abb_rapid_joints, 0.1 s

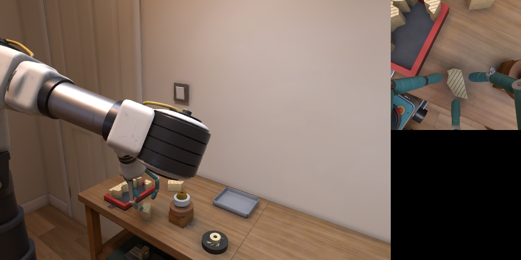R joints 61 65 -89 130 -132 67 -22, 381 -184 872, 32 10 -94, 9 -99 -8, 49, tips 0 -31 200, 27 16 200, -26 15 200. Torso joints 449. Base. Camera -67 -821 1394, 70 64 -31, 68 -73 4
MoveAbsJ [61.3,65.3,-88.8,130.5,-132.2,67.3,-21.9], vmax, fine, tool0;
g_MoveTo 49.3;
Set_thumb [0.0,-31.4,199.6];
Set_index [27.2,15.6,199.8];
Set_middle [-26.5,15.0,200.0];
Set_torso [448.8];
Set_base [0.0,0.0,0.0];

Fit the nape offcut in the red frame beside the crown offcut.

MoveAbsJ [61.0,65.8,-88.9,130.9,-133.1,67.2,-21.3], vmax, fine, tool0;
g_MoveTo 49.5;
Set_thumb [0.0,-31.2,199.5];
Set_index [26.8,15.5,199.7];
Set_middle [-26.6,15.0,200.0];
Set_base [0.0,-0.1,0.0];
